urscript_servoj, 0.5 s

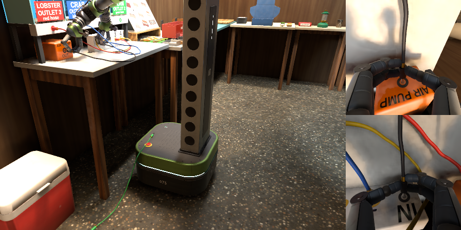R joints -41 22 43 -32 -80 -40, 485 53 842, 17 16 -97, -10 99 14, 5, tips 0 -10 126, 12 11 131, -12 13 131. L joints -6 5 60 -62 -71 -61, 496 312 842, 20 26 -94, 7 96 28, 5, tips 0 10 125, 12 -11 131, -12 -13 131. Torso joints 838. Base. Camera -531 1355 1108, 35 -84 -42, -92 -39 1
servoj([-0.7112, 0.3915, 0.7455, -0.5530, -1.3888, -0.7042]) # right
rq_move(245) # right
set_thumb([0.000, -0.010, 0.126]) # right
set_index([0.012, 0.011, 0.131]) # right
set_middle([-0.012, 0.013, 0.131]) # right
servoj([-0.0962, 0.0904, 1.0551, -1.0775, -1.2327, -1.0646]) # left
rq_move(245) # left
set_thumb([0.000, 0.010, 0.125]) # left
set_index([0.012, -0.011, 0.131]) # left
set_middle([-0.012, -0.013, 0.131]) # left
set_torso([0.838])
set_base([0.000, 0.000, 0.0000])

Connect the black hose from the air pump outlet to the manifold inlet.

servoj([-0.6680, 0.5581, 0.4592, -0.5875, -1.2634, -0.6637]) # right
rq_move(255) # right
set_thumb([0.000, 0.006, 0.115]) # right
set_index([0.012, -0.006, 0.119]) # right
set_middle([-0.012, -0.005, 0.120]) # right
servoj([-0.0801, 0.2526, 0.8359, -1.0897, -1.1952, -1.0328]) # left
rq_move(255) # left
set_thumb([0.000, -0.008, 0.111]) # left
set_index([0.012, 0.009, 0.118]) # left
set_middle([-0.012, 0.008, 0.117]) # left
set_base([-0.001, 0.000, 0.0011])
